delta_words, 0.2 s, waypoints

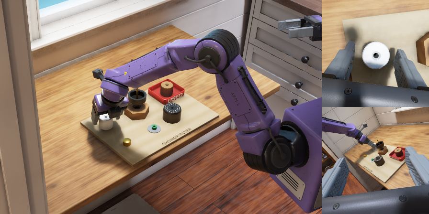R 445 806 1514, -98 10 -14, -11 26 96, 94. L -118 1043 1326, -18 90 39, 90 0 43, 65. Base. Camera 1095, 3 60 80, 100 -5 0

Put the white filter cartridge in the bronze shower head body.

R right 0 L away 1 tipaway 0 B500500500
